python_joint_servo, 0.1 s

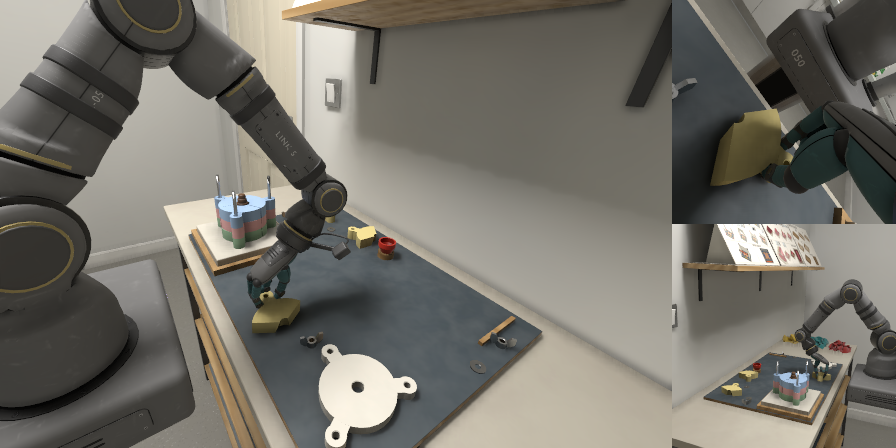R joints -23 33 -23 114 17 75 163, 324 24 40, -1 14 -99, -100 -6 0, 8, tips 13 24 104, 13 52 105, 6 37 58. Torso joints 570. Base. Camera 169 -379 409, 53 72 -45, 82 -57 5
arm.servo_j([-0.409, 0.571, -0.410, 1.984, 0.291, 1.314, 2.846])
arm.gripper.move(0.008)
arm.move_thumb(0.013, 0.024, 0.104)
arm.move_index(0.013, 0.052, 0.105)
arm.move_middle(0.006, 0.037, 0.058)
torso.move(0.570)
base.move(0.000, 0.000, 0.000)

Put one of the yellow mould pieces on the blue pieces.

arm.servo_j([-0.450, 0.500, -0.411, 1.984, 0.223, 1.371, 2.838])
arm.gripper.move(0.000)
arm.move_thumb(0.016, 0.055, 0.090)
arm.move_index(0.019, 0.022, 0.089)
arm.move_middle(0.006, 0.037, 0.055)
